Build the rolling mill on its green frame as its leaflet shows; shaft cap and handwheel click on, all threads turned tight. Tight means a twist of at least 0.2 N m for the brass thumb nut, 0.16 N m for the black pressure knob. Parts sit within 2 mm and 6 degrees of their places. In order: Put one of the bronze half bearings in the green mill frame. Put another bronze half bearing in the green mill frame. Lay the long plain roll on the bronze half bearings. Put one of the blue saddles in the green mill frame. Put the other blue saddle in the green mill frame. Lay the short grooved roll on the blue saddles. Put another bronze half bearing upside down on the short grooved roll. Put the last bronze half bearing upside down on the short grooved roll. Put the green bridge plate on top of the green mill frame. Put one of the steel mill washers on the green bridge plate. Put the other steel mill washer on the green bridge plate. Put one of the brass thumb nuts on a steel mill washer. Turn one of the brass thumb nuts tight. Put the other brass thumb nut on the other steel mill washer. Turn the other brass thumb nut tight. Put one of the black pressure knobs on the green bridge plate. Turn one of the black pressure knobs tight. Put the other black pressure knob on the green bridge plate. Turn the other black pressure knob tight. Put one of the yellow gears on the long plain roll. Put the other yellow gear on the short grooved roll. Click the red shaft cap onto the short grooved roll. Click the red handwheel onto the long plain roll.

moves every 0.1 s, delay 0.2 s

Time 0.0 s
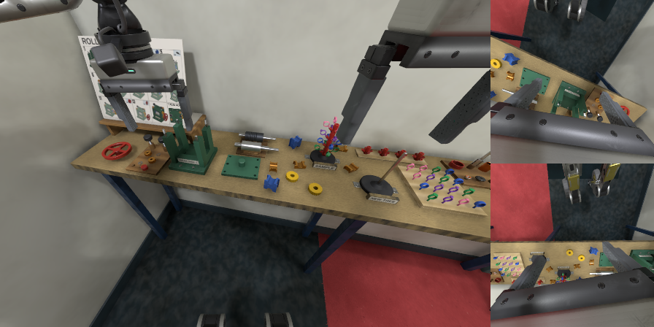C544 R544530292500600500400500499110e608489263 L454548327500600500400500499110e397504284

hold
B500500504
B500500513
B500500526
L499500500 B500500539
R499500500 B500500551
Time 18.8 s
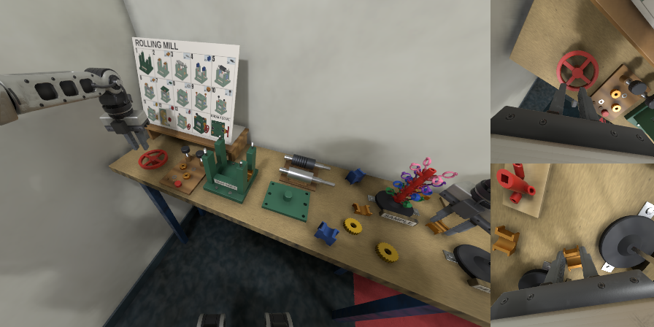C544 R635611301500600500520500402028e628534233 L408590363500600500600500500024e400523292

R500458500
R500446500
R499439500
R498438500500499500500
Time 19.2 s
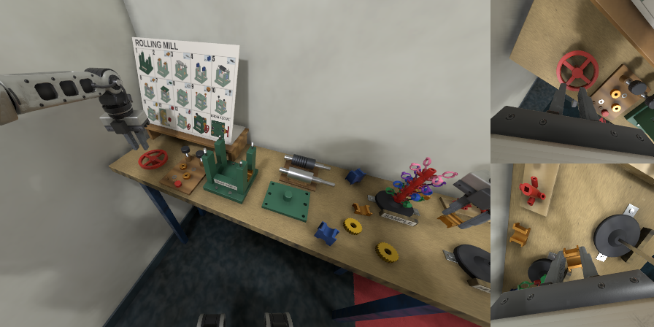C544 R635598301500600500520500402028e628535230 L408590363500600500600500500024e400523292

R494440502500495500500
R487445504499490500500
R473458508499481500500
R460472512500471500500
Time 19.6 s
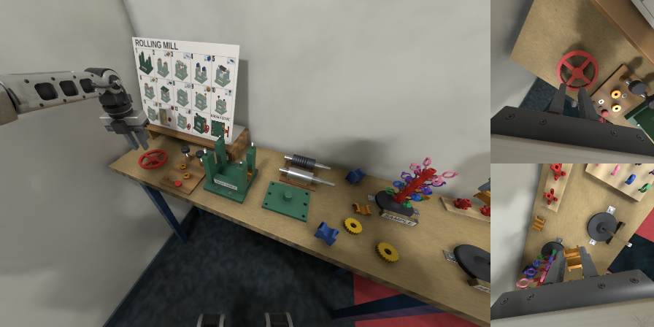C544 R634572302501600501525501403028e628534231 L408590363500600500600500500024e400523293

R449487515500463500500
R442499516499458501500
R439504517499456501500
R439505518500456501500e494485530
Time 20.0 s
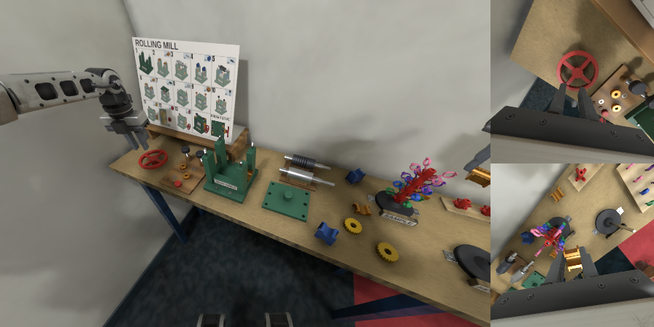C544 R616562307501600500565499424028e628529238 L408590363500600500600500500024e400523293

R439505518501456501500e491482534
R439504518501456501500e488481537
R439505517500456501500
R439505518500456500500
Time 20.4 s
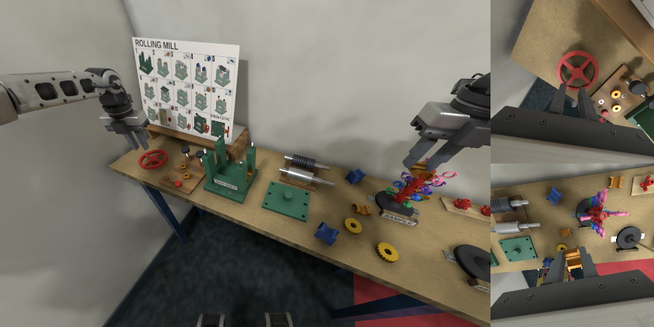C544 R590564314500600500598500479028e626523251 L408590363500600500600500500024e400523292

R439505518500456500500
R439505518500456501500
R439505518500456501500e466489543
R439504518501456501500
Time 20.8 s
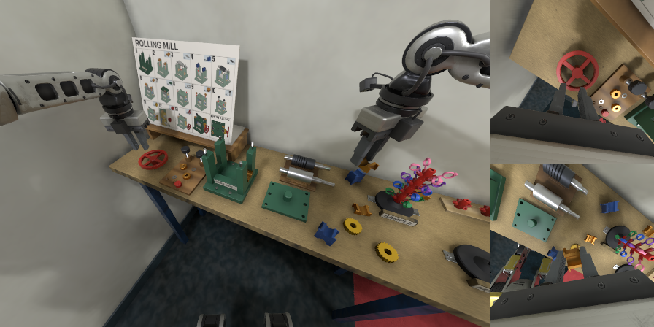C544 R564567322501600499590499543028e617517270 L408591363500600500600500500024e400523292

R440504518501456501500
R440505518500456501500
R440505518500456500500
R439504518501456500500
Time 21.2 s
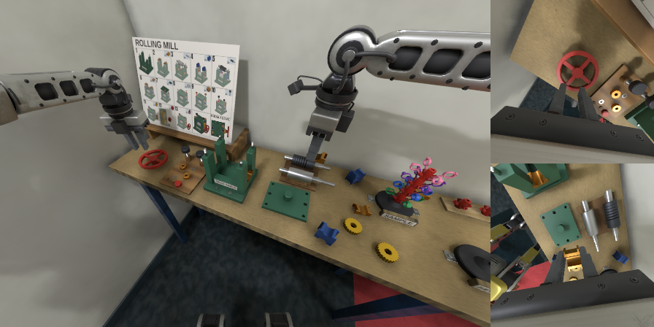C544 R538568329500600500545500589028e601514288 L408590363500600500600500500024e400523292

R439504518501456501500
R440504518500456501500e443503520
R440504519501456500500
R440504518501456500500
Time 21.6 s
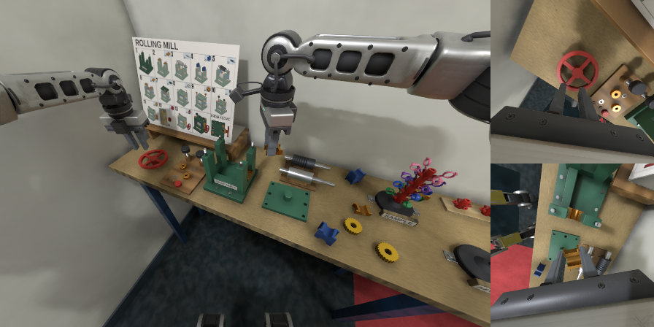C544 R512571337500600499482501598028e579515302 L408590363500600500600500500024e400523292

R442504517501458500500
R447504517501461500500
R456504515501467501500
R466503512501474501500
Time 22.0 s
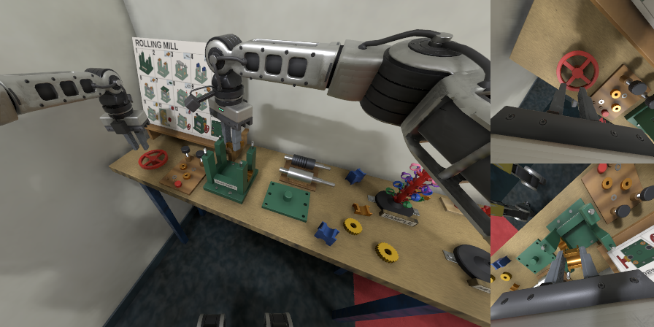C544 R487573344501600499427501568028e552518306 L408591363500600500600500500024e400523292

R480504508501484500500
R491506505501493500500
R498505503500498500500
hold
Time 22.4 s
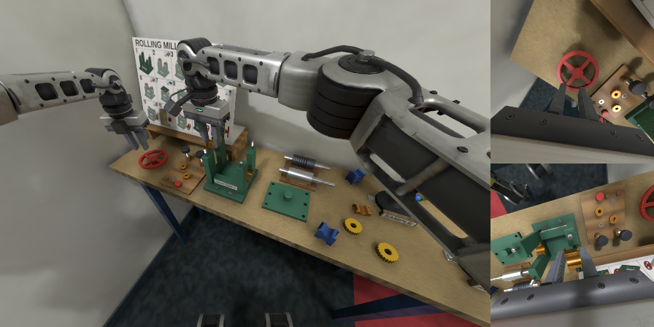C544 R474575347500600500409500541028e532522304 L408591363500600500600500500024e400523292

R500500500
hold
hold
hold
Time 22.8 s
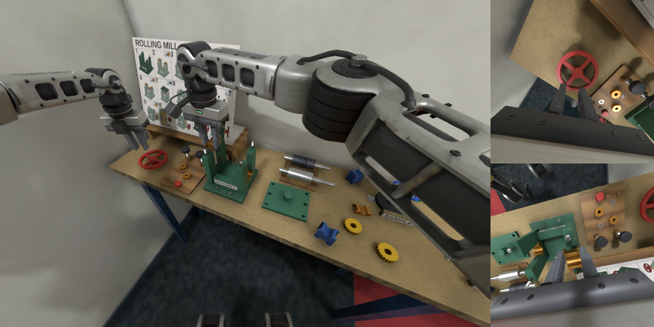C544 R473576348500600500408500540028e530523303 L408591363500600500600500500024e400523292

hold
R500503500
R499507500
R499508500
R499506500
R500503500
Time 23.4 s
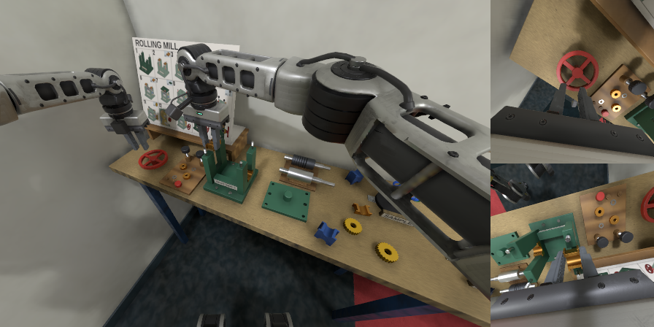C544 R474577348500600500408500540028e530523303 L408591363500600500600500500024e400523292

hold
hold
R500510500
R500521500
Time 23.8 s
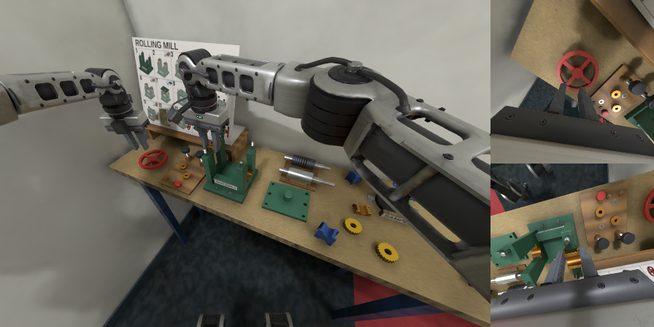C544 R473579348500600500408500540028e530524303 L408591363500600500600500500024e400523292

R500529500
R500531500
R500530500
R500527500
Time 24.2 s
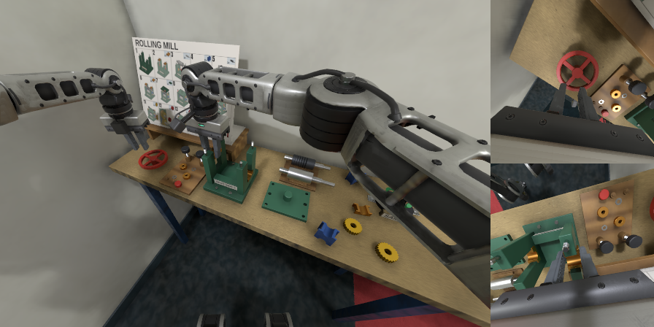C544 R473586348500600500408500540028e530528304 L408591363500600500600500500024e400523292

R500519500
R500511500
R500504500
R500502500500500500510
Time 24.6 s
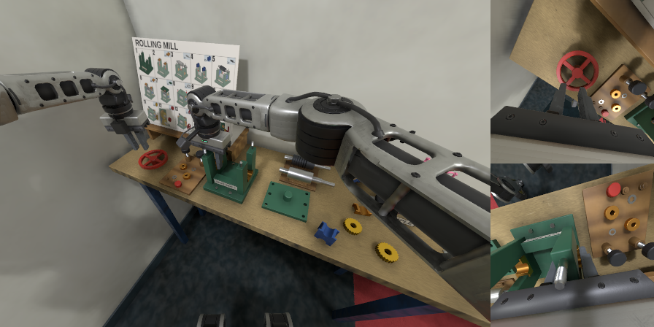C544 R473598348500600499408500540028e529534303 L408591363500600500600500500024e400523292

R500500500500500500509
hold
hold
R500498500
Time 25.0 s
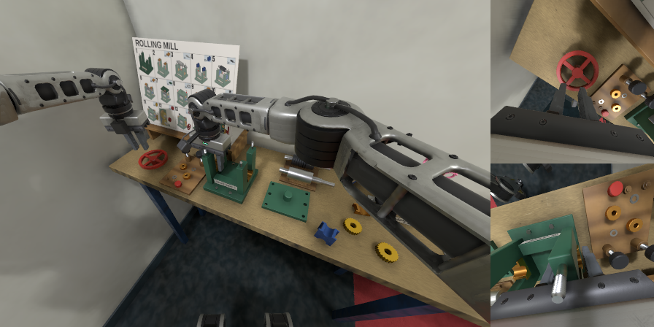C544 R473599348500600500408500540037e529535303 L408591363500600500600500500024e400523292

R500488500
R500476500
R500461500
R500452500
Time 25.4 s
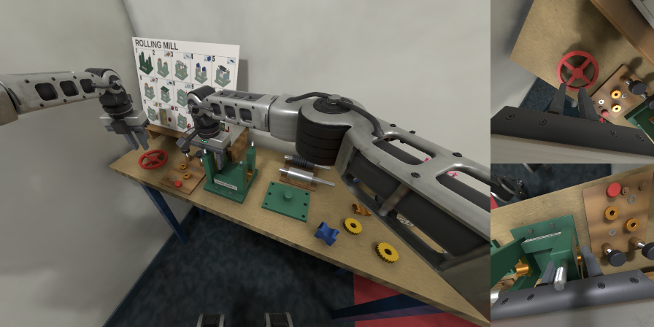C544 R473596348500600500408500540037e529534303 L408591363500600500600500500024e400523292

R502455500
R505464499500502500521
R517479499500508500500
R530491499500515500500
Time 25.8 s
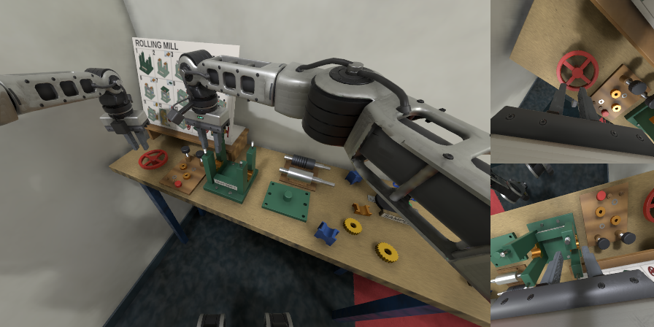C544 R474577348500600500409500541042e530525304 L408591363500600500600500500024e400523293

R546500498500523500500
R557503498500529500500
R563505497499532500500
R563506497499532500500
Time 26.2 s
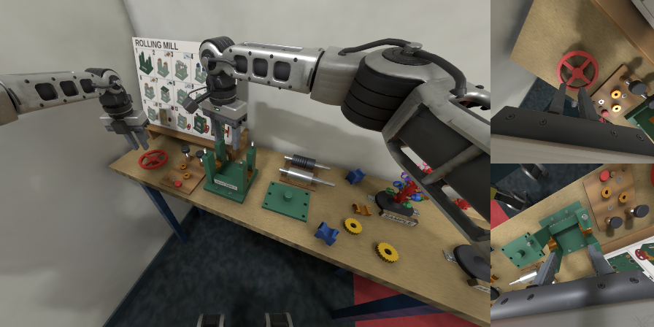C544 R489574347500600501422500563058e545520306 L408591363500600500600500500024e400523292

R563505497499532500500e557496490
R563505497500533500500
R563505497500533500500
R562507497499533499500
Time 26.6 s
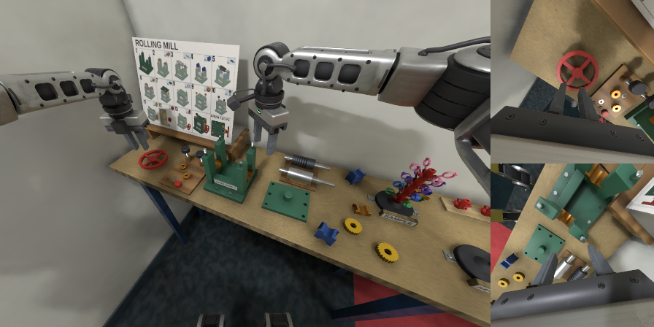C544 R516576346499600500460500591058e572520305 L408591363500600500600500500024e400523292

R555515498499533499500
R546524498500534500500
R531531498500530500500
R517531499500523500500
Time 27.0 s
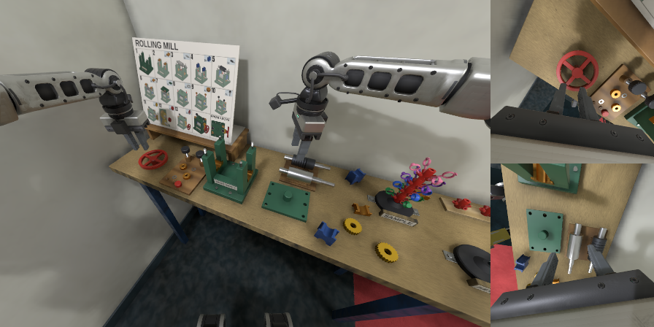C544 R540581345500600500508500600058e592521297 L408591363500600500600500500024e400523293

R506524500500515499500
R501515500500509500500
R500507501500504500500
hold
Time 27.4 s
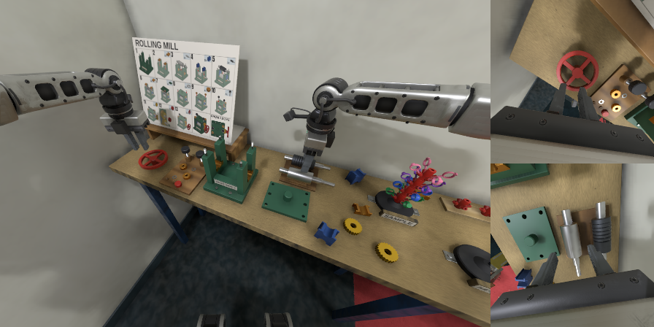C544 R547592344500600500538500593058e597526293 L408591363500600500600500500024e400523292

R500500500
hold
R500500500500500500500
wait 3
R499510500
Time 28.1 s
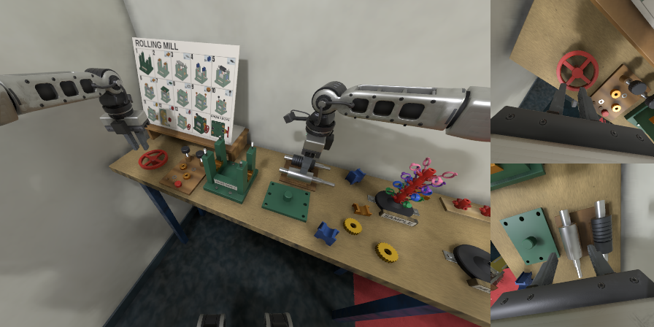C544 R547594344500600500540500592058e597527294 L408591363500600500600500500024e400523292

R499521500
R499528500
R500528500
R500521499
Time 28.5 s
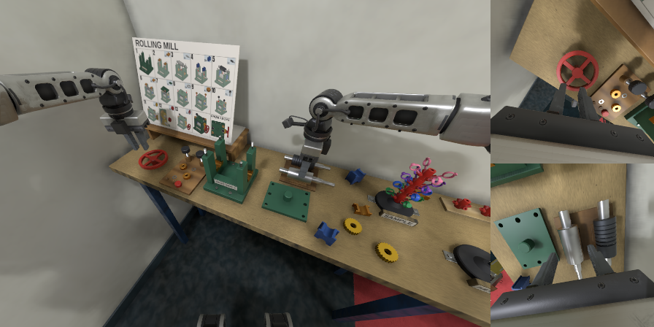C544 R547599344500600500540500592058e597529294 L408591363500600500600500500024e400523292

R500513500e498501502
R500506500e498498501
R500501501500501500472
hold
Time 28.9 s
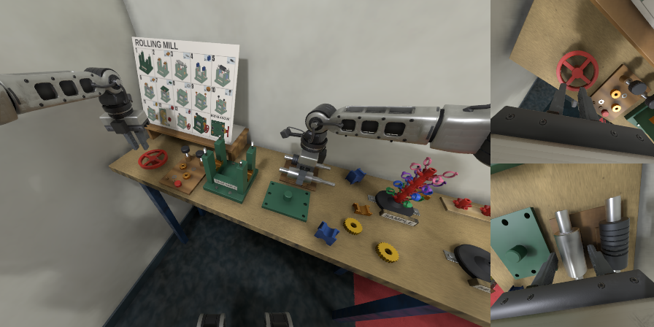C544 R547607344500600500540500592058e596531295 L408590363500600500600500500024e400522292

R500500499500500500500
hold
R500498500
R500488500
R500474500
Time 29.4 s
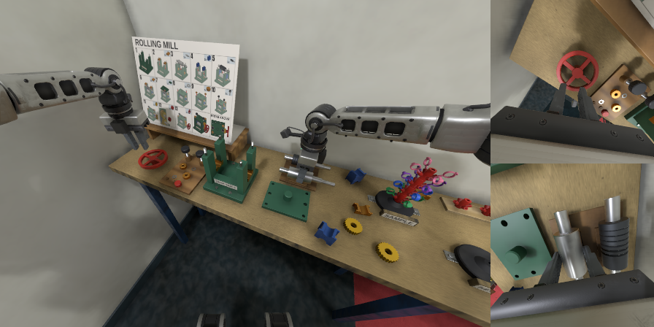C544 R547607344500600500540500592041e595532295 L408590363500600500600500500024e400523292

R499453501
R499436500
R496430501
R491433501
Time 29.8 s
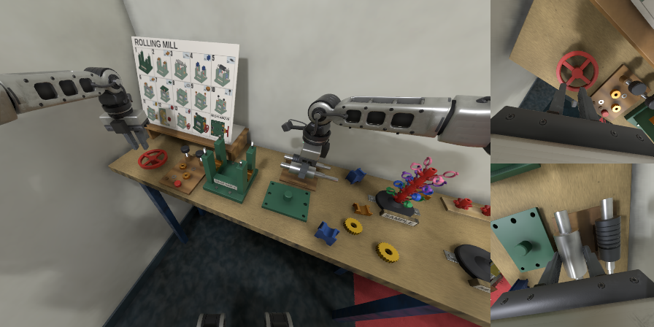C544 R547598344500600500540500592041e596528294 L408590363500600500600500500024e400523292

R478445500
R464457500
R449473500
R440485500e457490519
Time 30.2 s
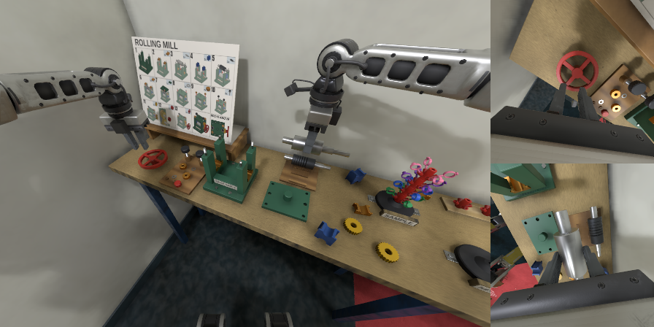C544 R543572344500600500540500592041e594517294 L408590363500600500600500500024e400523292

R436494499e452493518
R436496499e449495515
R438496499e447498512
R442496500e448498507
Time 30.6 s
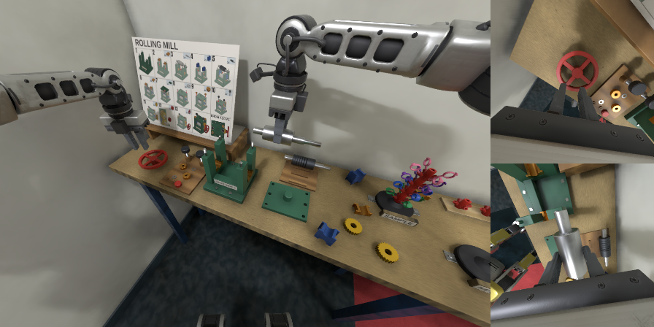C544 R519566344500600500540500592041e577513302 L408591363500600500600500500024e400523292

R452498500
R463501500
R478510500
R490519500
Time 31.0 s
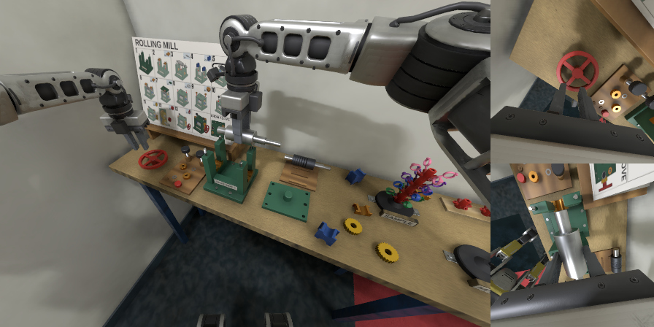C544 R495566344500600500540500592041e555513305 L408591363500600500600500500024e400523292

R498518500
R501511500
R501503500
hold
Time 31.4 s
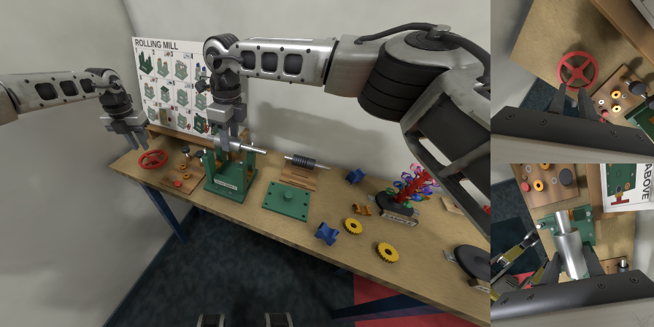C544 R488573344500600500540500592041e549517306 L408591363500600500600500500024e400523292

R500497500
hold
hold
hold
hold
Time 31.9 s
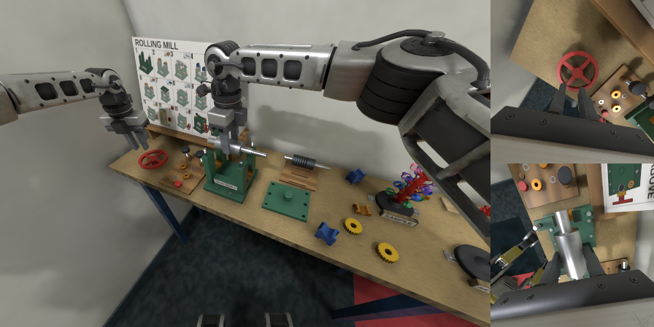C544 R488575344500600500540500592041e550518306 L408591363500600500600500500024e400523292

hold
hold
R500496498
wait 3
R499507500
R499519499
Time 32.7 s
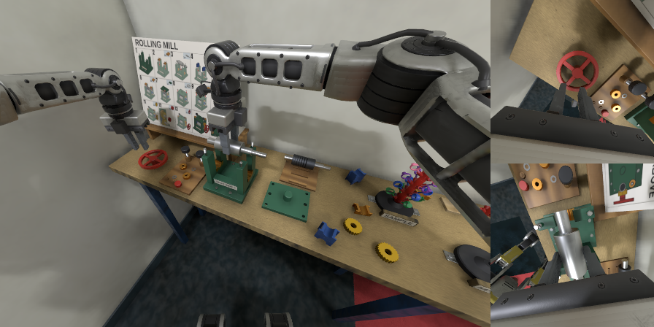C544 R488575344500600500540500592041e550518306 L408591363500600500600500500024e400523292

R499528499
R500529499
R500524499
R500516499
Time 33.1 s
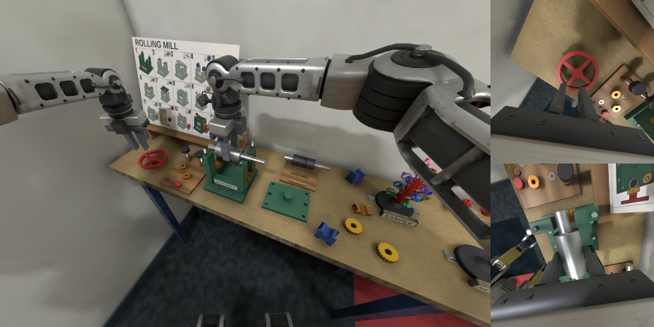C544 R488583344500600500540500592041e550522307 L408591363500600500600500500024e400523292

R500509500
R500505500
hold
hold
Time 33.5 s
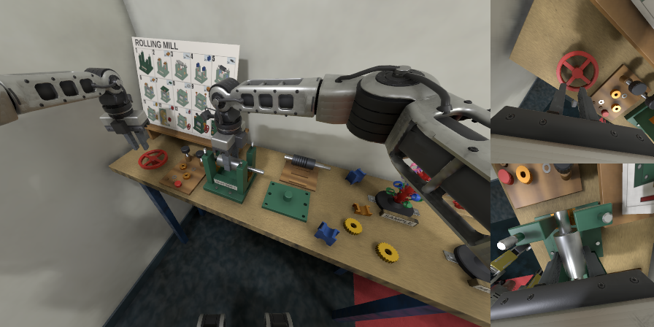C544 R488592344500600500540500592041e549527307 L408591363500600500600500500024e400523292

R500496499
hold
R500497500
R500502500
R500508499
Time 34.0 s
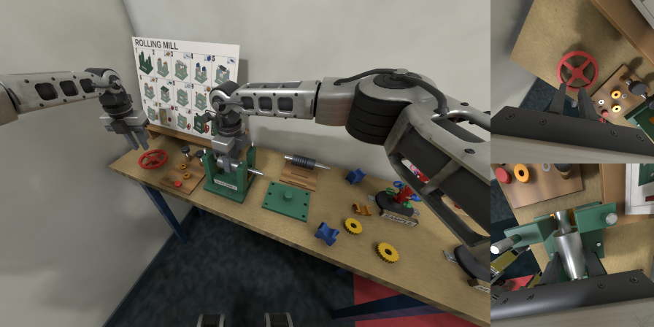C544 R488593344500600500540500592041e549527307 L408591363500600500600500500024e400523292

R500509499
R500504500
R500500500
R500501499500500500511
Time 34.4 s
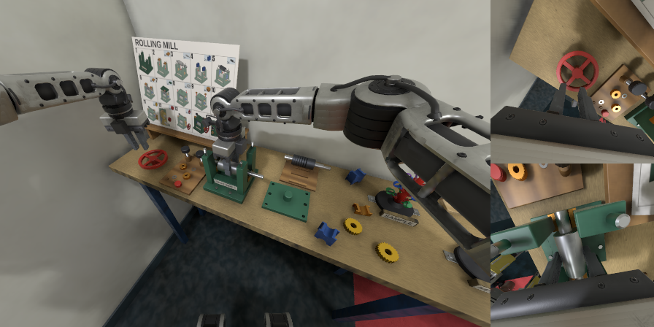C544 R488597344500600500540500592041e549529307 L408591363500600500600500500024e400523292

hold
hold
hold
R500499500
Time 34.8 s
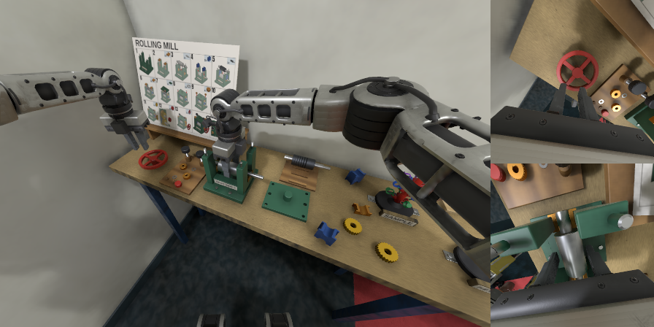C544 R488598344500600500540500592052e549530308 L408591363500600500600500500024e400523293

R500488500
R500474500
R501456500
R501443500499501499492
R501440499498503498500
